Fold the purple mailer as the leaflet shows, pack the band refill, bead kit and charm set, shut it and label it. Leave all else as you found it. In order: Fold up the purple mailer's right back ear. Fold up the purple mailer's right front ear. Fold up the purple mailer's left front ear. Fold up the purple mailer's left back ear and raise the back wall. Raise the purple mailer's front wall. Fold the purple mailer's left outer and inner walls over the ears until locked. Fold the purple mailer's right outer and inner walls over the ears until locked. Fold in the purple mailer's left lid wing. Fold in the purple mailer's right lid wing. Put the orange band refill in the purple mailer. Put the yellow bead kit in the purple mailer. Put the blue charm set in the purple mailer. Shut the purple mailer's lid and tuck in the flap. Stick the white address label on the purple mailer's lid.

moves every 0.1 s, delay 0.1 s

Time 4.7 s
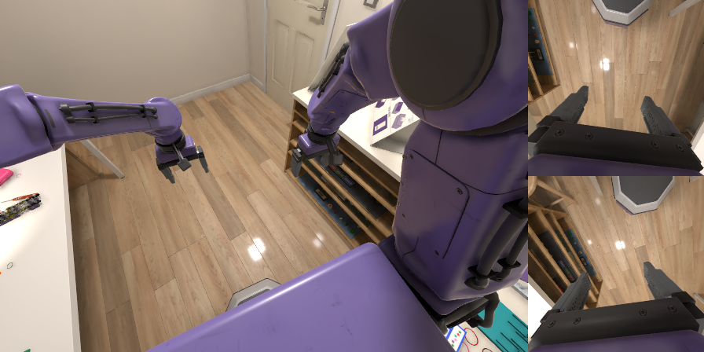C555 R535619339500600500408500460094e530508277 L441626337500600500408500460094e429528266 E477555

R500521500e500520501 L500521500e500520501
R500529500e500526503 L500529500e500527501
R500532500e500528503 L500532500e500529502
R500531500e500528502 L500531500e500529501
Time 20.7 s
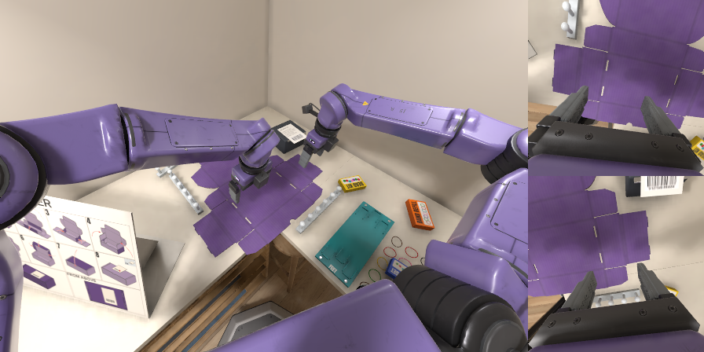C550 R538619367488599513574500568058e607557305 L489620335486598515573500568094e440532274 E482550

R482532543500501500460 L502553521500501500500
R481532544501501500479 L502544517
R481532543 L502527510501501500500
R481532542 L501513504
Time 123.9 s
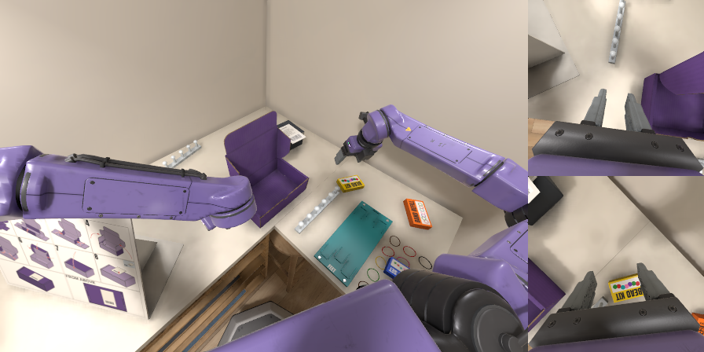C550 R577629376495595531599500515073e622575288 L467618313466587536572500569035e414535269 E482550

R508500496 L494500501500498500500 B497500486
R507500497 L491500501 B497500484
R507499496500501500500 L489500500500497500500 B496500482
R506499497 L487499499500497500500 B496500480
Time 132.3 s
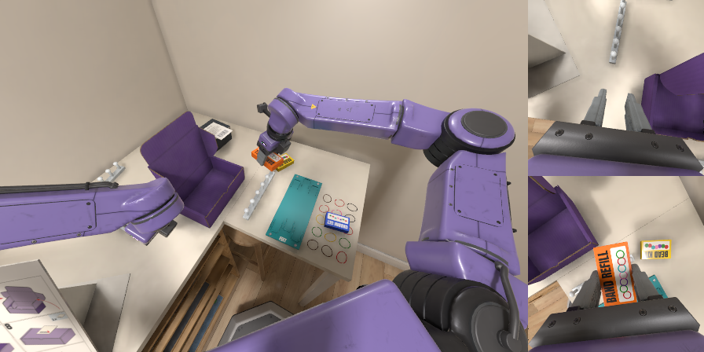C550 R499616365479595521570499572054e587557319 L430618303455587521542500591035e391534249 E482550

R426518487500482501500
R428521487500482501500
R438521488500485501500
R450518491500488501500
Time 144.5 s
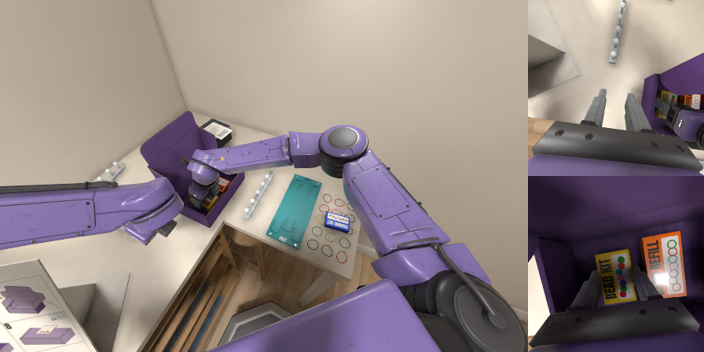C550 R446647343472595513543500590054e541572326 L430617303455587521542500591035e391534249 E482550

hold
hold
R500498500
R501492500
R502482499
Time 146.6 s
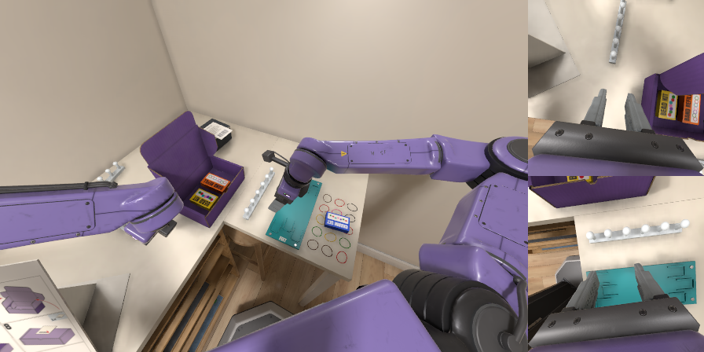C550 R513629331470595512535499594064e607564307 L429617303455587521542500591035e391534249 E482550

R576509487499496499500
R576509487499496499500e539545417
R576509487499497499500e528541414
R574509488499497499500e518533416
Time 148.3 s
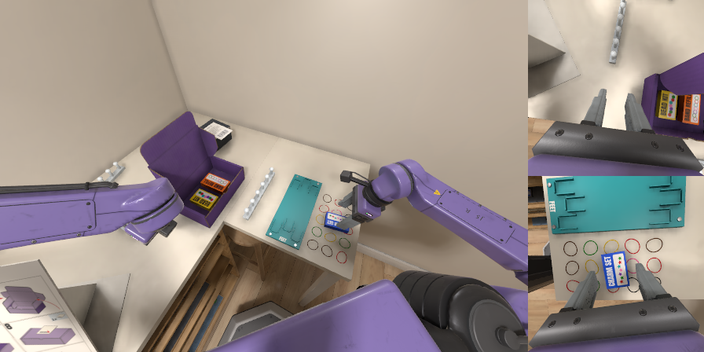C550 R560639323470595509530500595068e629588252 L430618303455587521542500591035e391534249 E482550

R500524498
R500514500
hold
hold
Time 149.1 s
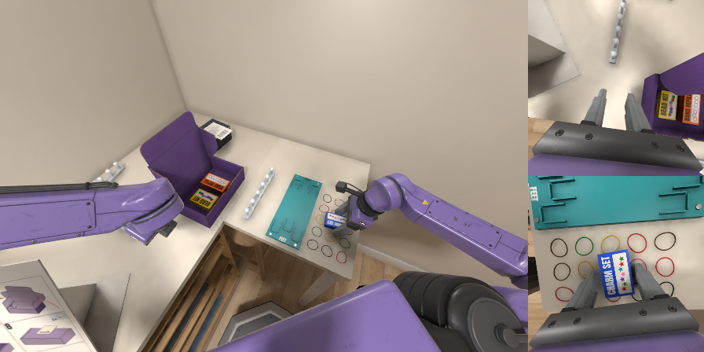C550 R560648322470595510531500595065e629589252 L430618303455587521542500591035e391534249 E482550

hold
R500499500500500500497
hold
R500500500500500500497
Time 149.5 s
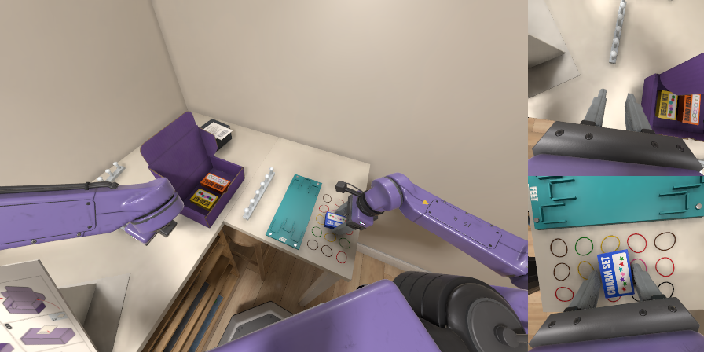C550 R560648322470595510531500595059e629589252 L430618303455587521542500591035e391534249 E482550

hold
R500500499500500500497
hold
R500500500500500500497
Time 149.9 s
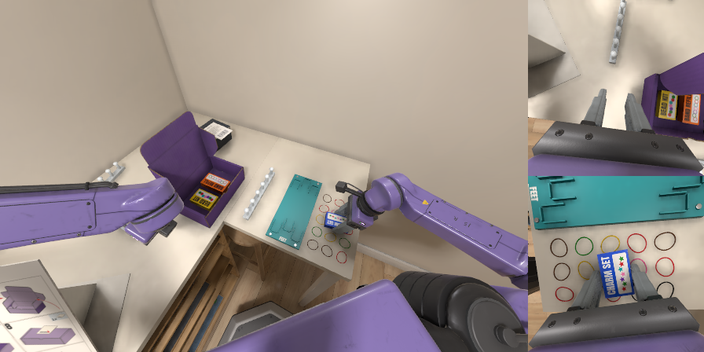C550 R560648322470595510531500595053e629589252 L430618303455587521542500591035e391534249 E482550

R500500500
R500500500500500500497
hold
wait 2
R499491500
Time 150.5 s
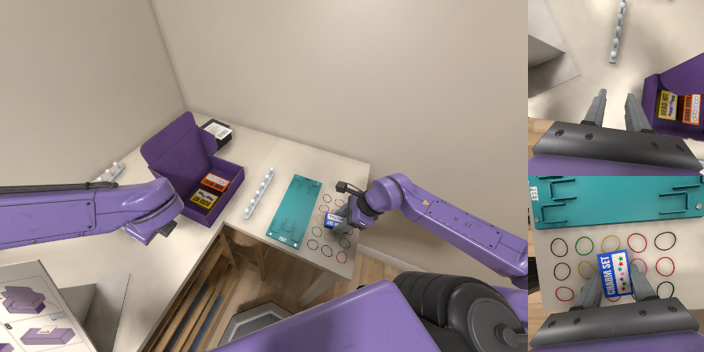C550 R560648322470595510531500595049e629589252 L430618303455587521542500591035e391534249 E482550

R499480500
R499466500
R498456501
R493447503500501500500
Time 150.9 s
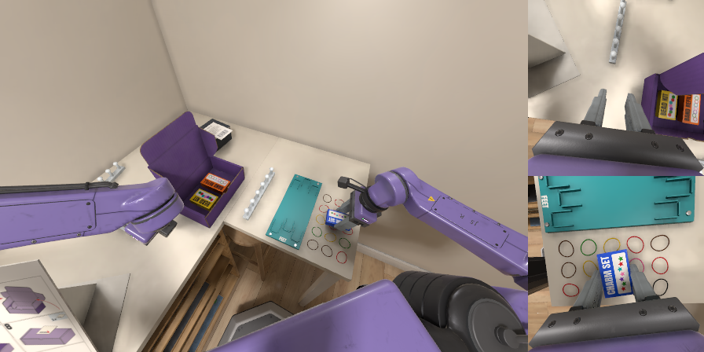C550 R560641322470595510531500595049e629589251 L429618303455587521542500591035e391534249 E482550

R485441506
R475438509
R467436512499501500500
R462436513
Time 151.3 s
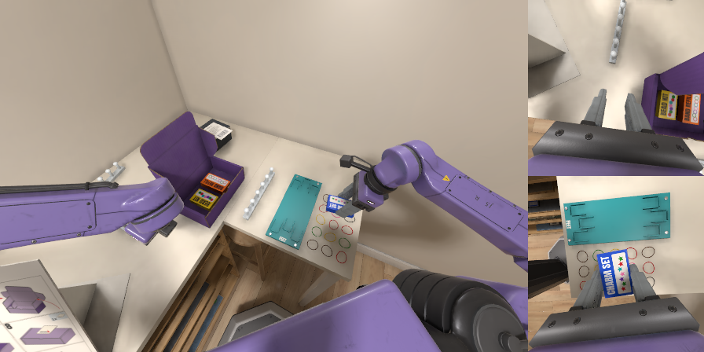C550 R553619325471595510532500595049e629586263 L429618303455587521542500591035e391534249 E482550

R460436514500502500500
R457438515
R453442517500502500500
R445451520
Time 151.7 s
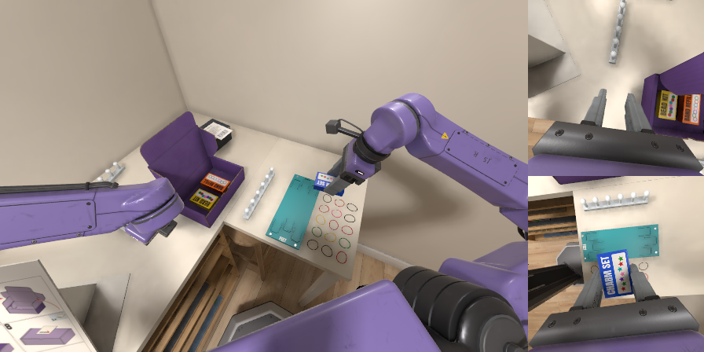C550 R542601329471595511534500594049e626577278 L429618303455587521542500591035e391534249 E482550

R438463522500502500500
R432478524500502501500e455460554
R429489525501503501500
R428498526500503501500
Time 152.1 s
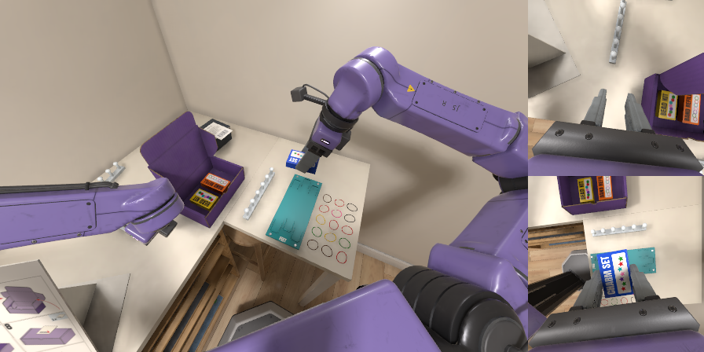C550 R522589336472595511536500593049e614561298 L430618303455587521542500591035e391534249 E482550

R427501526501503501500
R428507526500503501500
R429514525501503501500
R434527524
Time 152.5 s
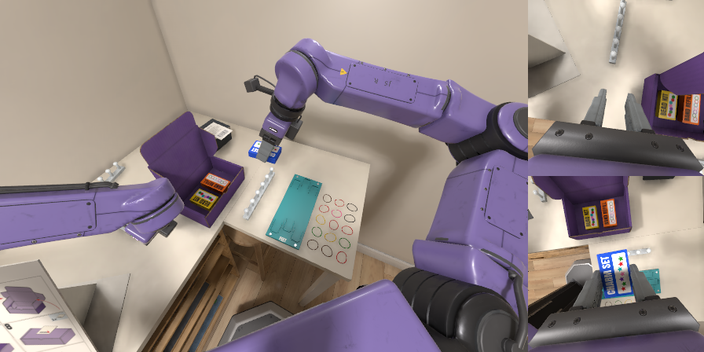C550 R498589344472595511539500592049e595552312 L430618302455587521542500591035e391534249 E482550

R440540523501502501500
R447551521501502501500
R453558519501502501500
R456562517501502501500
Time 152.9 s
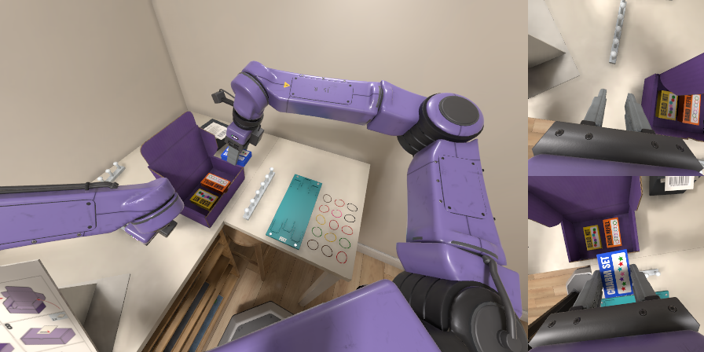C550 R476604352472595512541500591049e572555323 L430618302455587521542500591035e391534249 E482550

R459563515
R465556513
R472545511501501501500
R484528508
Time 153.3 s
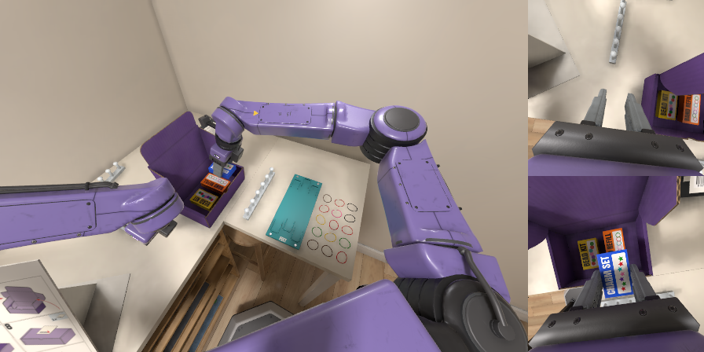C550 R465621355472595513542500591049e562561326 L430618302455587521542500591035e391534249 E482550

R493515504
hold
hold
hold
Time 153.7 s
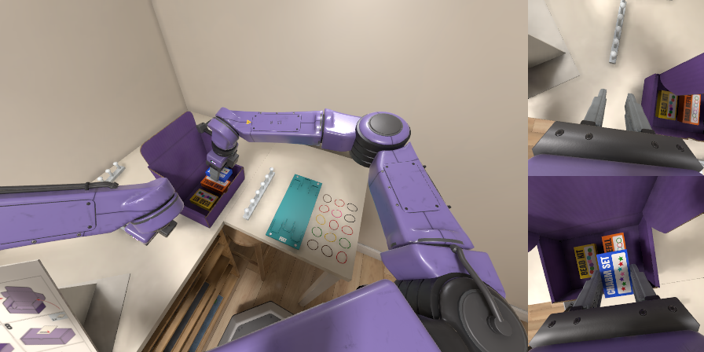C550 R461626357472595513543500590049e557565327 L430618303455587521542500591035e391534249 E482550

hold
R492503504
R485508507
R479519510
R480529510
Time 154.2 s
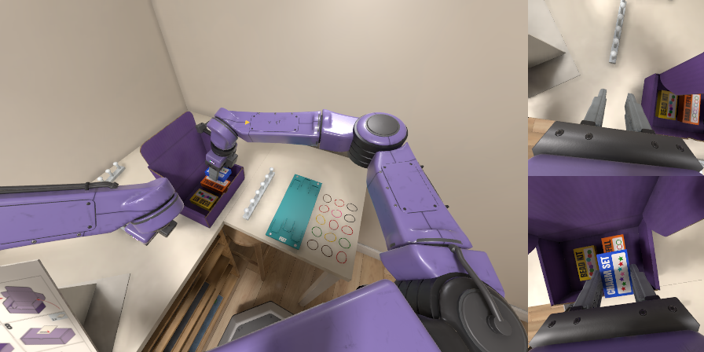C550 R459627358472595514543500590049e555566327 L429618303455587521542500591035e391534249 E482550

R486534507
R492532504
R497525501
R500519500
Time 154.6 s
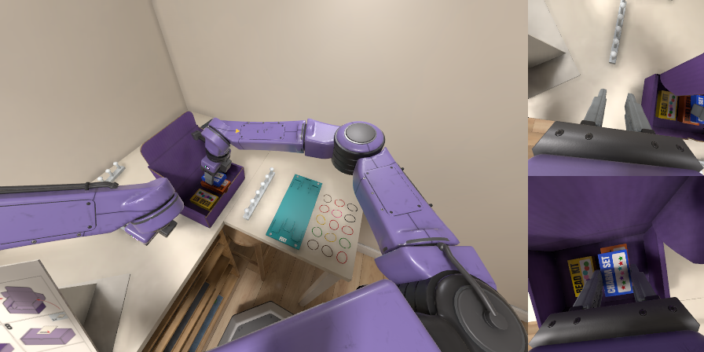C550 R454638361472595513543500590049e548572327 L430618302455587521542500591035e391534249 E482550

hold
hold
R500505500
hold
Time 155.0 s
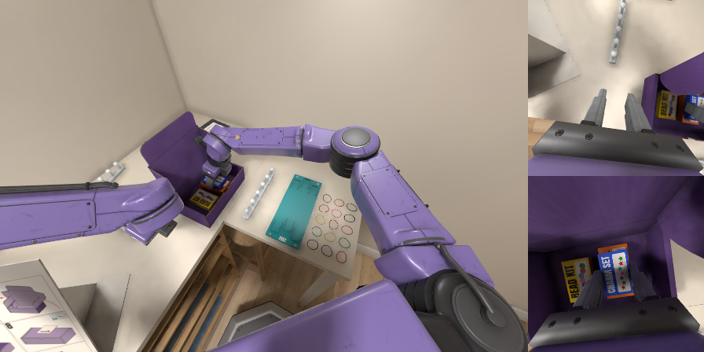C550 R454640361471595514543500590049e548573327 L429618303455587521542500591035e391534249 E482550

hold
R500500501500500500500
hold
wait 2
R500501500
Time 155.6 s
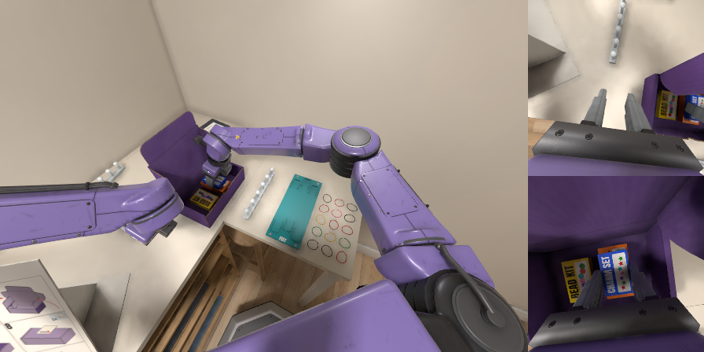C550 R454640361471595514543500590049e548573327 L430618303455587521542500591035e391534249 E482550

R500501500500500500510 L500500500500500500524
R500502499 L502503505502500499500
R500504499499500499500 L505509512504500498500
R501499499 L509517522508501496500
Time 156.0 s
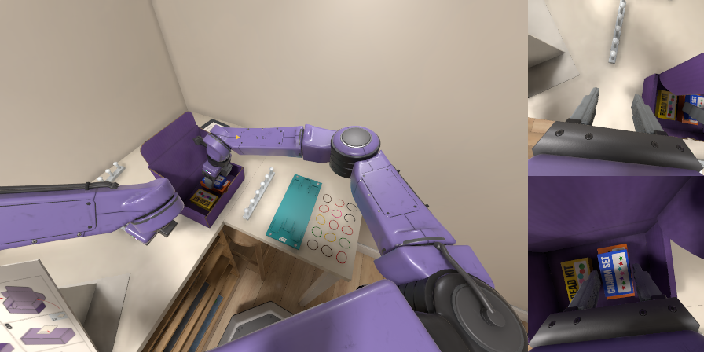C550 R454641361471595514543500590059e548573327 L430618303455587522542499591059e391535249 E482550

R503490499 L513525531512501495500
R509476496 L514527534513501494500
R518463491 L513524531512501494500
R522450489499502502500 L510517522509501496500
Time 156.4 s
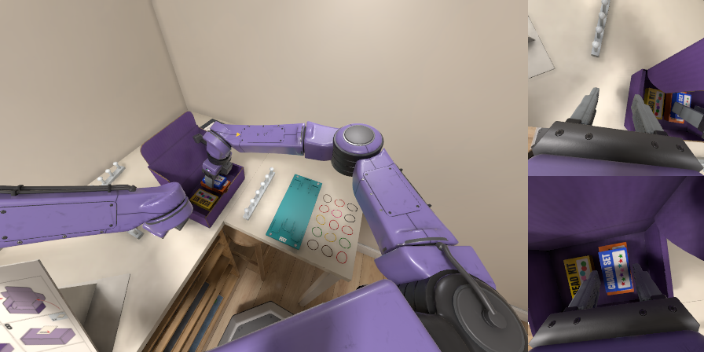C550 R456637360472595513543500590059e549572327 L434626313460586532542486590059e392539255 E482550

R519439489498505504500
R509431494496508507500 L503503504
R499427498494509509500
R491425502493511510500
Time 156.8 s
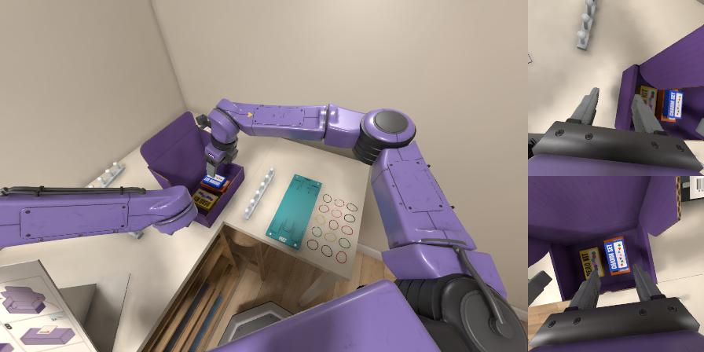C550 R461617357468594513548504588059e558563326 L435629317462585538542479588059e392543259 E482550

R488424503492511511500
R487424503492512512500
R487424504491514514500
R484429505490517517500
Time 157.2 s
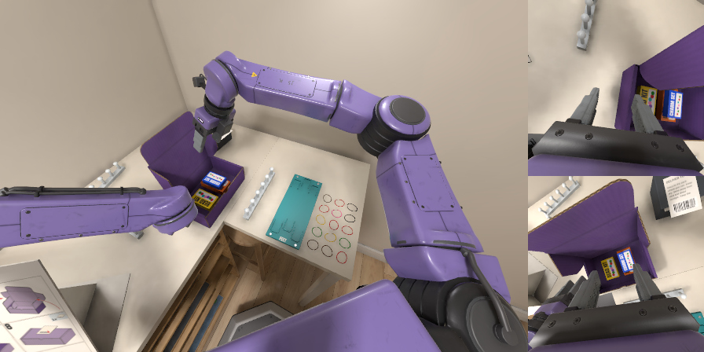C550 R457592358458590509557519580059e559556325 L436629317462585538542479588059e392543259 E482550

R480438508487521521500
R476455509485525524500
R474474511484527526500
R474488512484528527500
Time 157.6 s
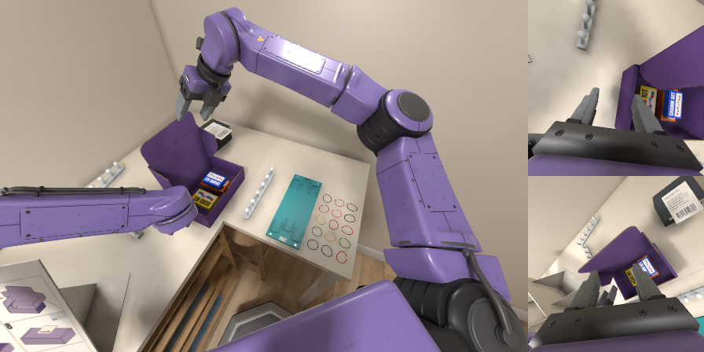C550 R449571361438577510568548555059e558554324 L435629317462585538542479588059e392543259 E482550

R474495512484528528500
R475496513484528528500
R476495513483528528500
R476495513483528528500
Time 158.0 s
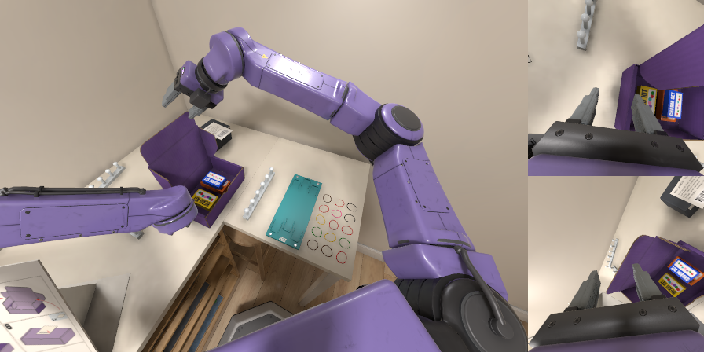C550 R442570365423560519563573527059e559560326 L435629317462585538542479588059e392543259 E482550

R477495513483528528500e499521503
R480496512485525525500e494519503
R483496510487521522500
R489497507491514515500
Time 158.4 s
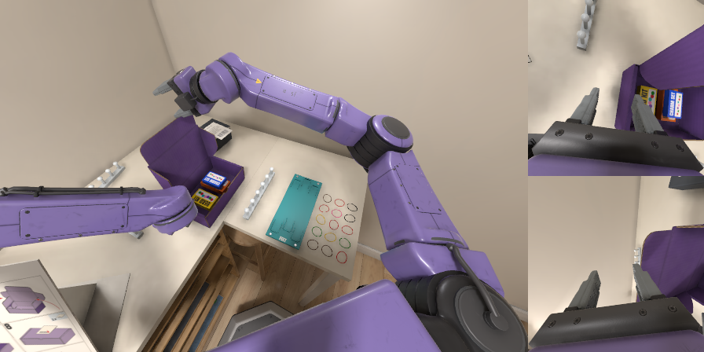C550 R434568369415539536539592492059e559568327 L435629317462585538542479588059e392543259 E482550

R494499503495508509500
hold
R500500500
hold
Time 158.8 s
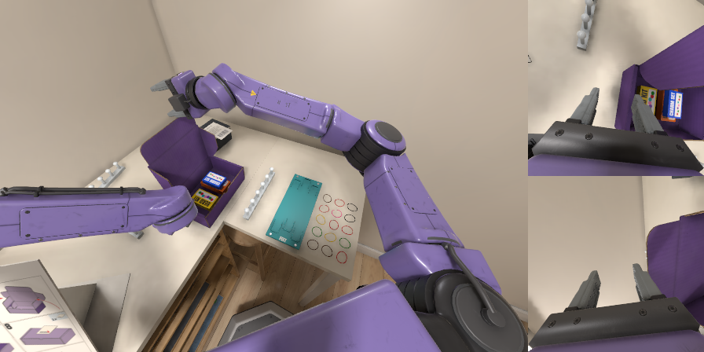C550 R432568370415534540531594485059e558570327 L435629317462585538542479588059e392543259 E482550

hold
R498505502500500500497 L501506500
R497509503 L503512501
R497513503 L503518501
R499513502500500499497 L502518501
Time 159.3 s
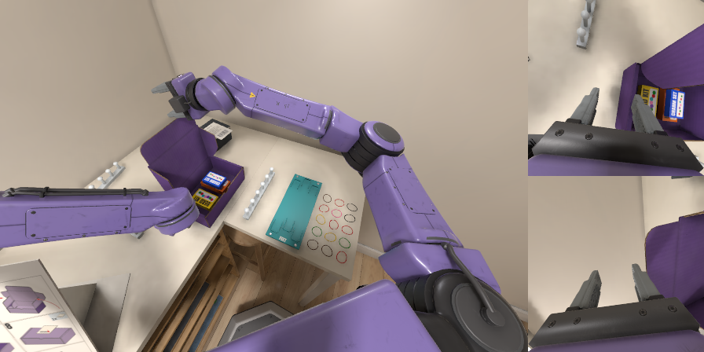C550 R432570371415534540530594485056e557571327 L436631317462585538542479588059e393543260 E482550

R503512499 L500513500
R506511497
R511510496
R516509495
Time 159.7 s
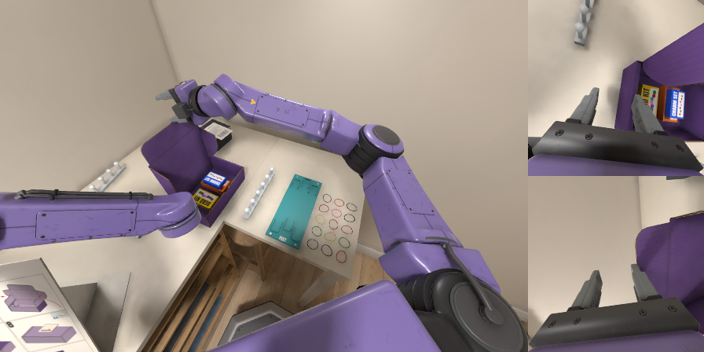C550 R433573371415534541531594486052e558572328 L436633318462583541542476588059e393545262 E482550

R519512494
R520516493
R519521494
R517525495
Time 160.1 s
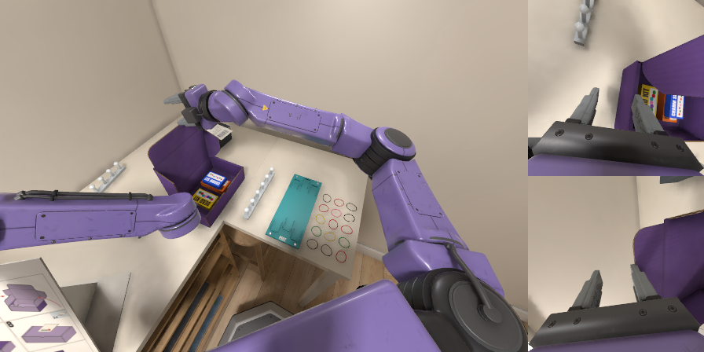C550 R439574368415533541530595486051e564574328 L436633319462583541542476588059e393545262 E482550

R514530497
R510535498498500497500
R506537501495500490500
R503528502493500485500
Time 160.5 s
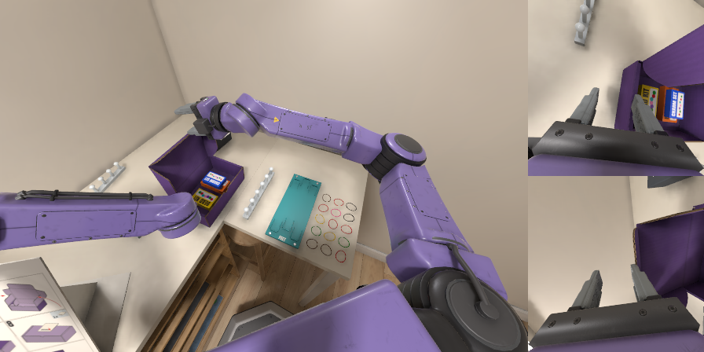C550 R444581365415534540530594486052e571577327 L436633319462583541541476588059e393545262 E482550

R501520502490500480500
R499518503489500478500
R496515505489500477500
R495515505489500477500
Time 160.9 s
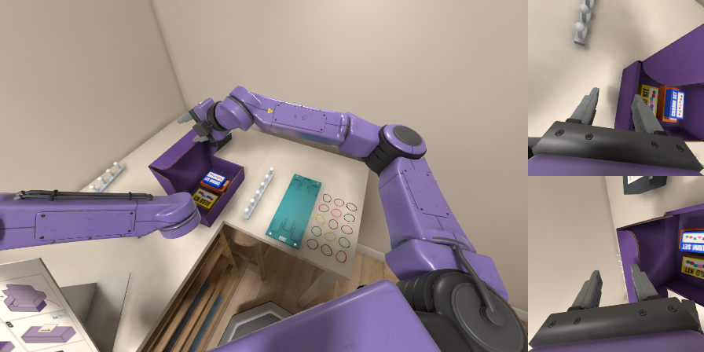C550 R445588365426558535552582475053e566570328 L436633318462583541541476588059e393545262 E482550

R495514505489500477500
R497514504489500478500
R497514504490500478500
R497513504490500478500
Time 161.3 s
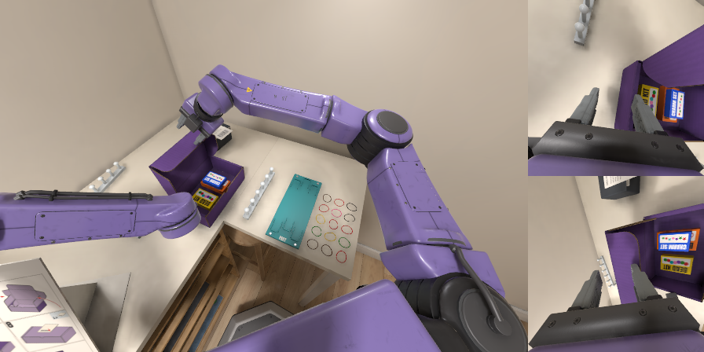C550 R444591365442576527569565467053e557564327 L436633318463583541541476588059e393545262 E482550

R496513504490500478500
R498513504490501478500
R500515503490500478500
R504516501490500479500
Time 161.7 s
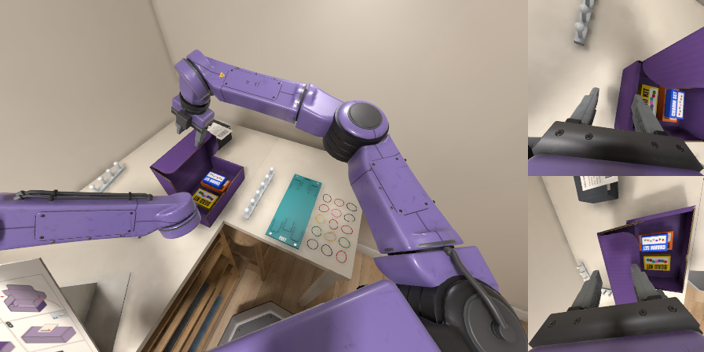C550 R443595366463591517583541461053e541557324 L436633318463583541541476588059e393545262 E482550

R511517497491500482500
R518520494493500486500
R525523490
R529527488
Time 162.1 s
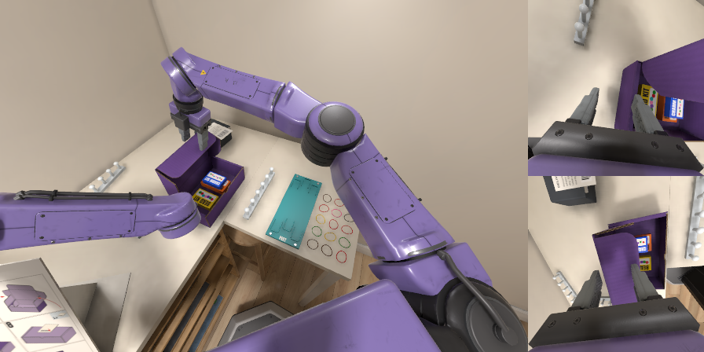C550 R447600364483598508589519458053e529556319 L436633318463583541542476588059e393545262 E482550

R531532488501500501500
R530535488502500503500
R526538490502500505500
R520537492502500506500
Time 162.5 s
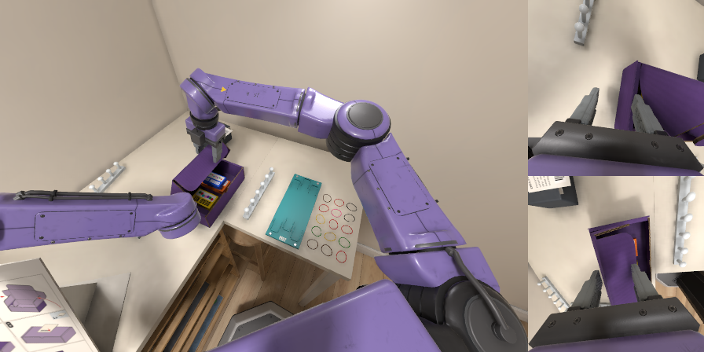C550 R458611359482598509589520458053e546559325 L436633318463583541542476588059e393545262 E482550

R512528495
hold
hold
hold
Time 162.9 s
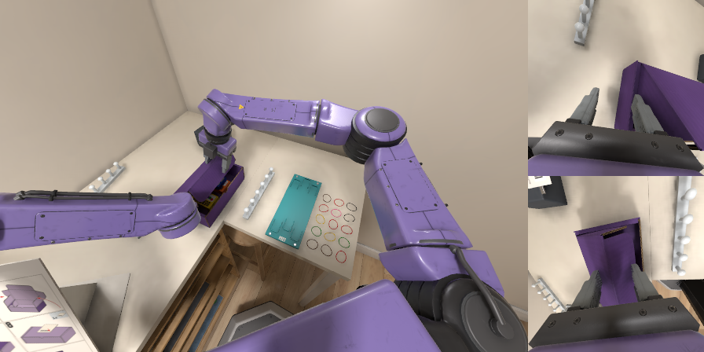C550 R461617357478597510588524459053e553562327 L436633318462583541541476588059e393545262 E482550

hold
R501514501500500501500
R504524499501500502500
R505529499
R505526499500500501500
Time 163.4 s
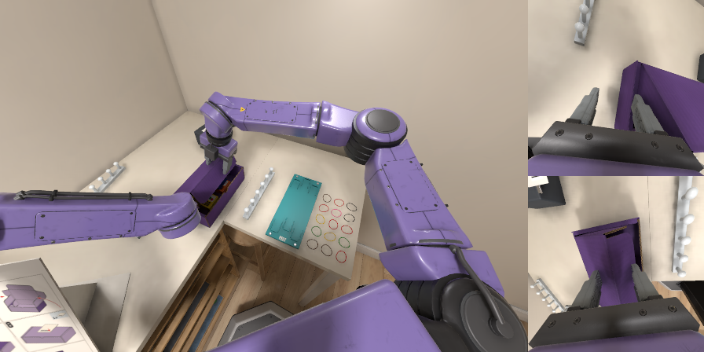C550 R462620357477597511588525459054e555564327 L436633318462583541541476588059e393545262 E482550

R505520499497500495500
R505517499495500490500
R505516499493501485500
R504516499492501484500
